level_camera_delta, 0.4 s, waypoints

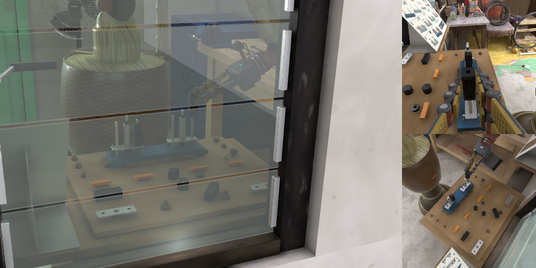R 5 419 1445, -84 42 -35, -38 0 92, 20. Base. Camera 596, 1 34 94, 100 -2 0

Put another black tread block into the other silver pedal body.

R500551500500500500480 B500500500
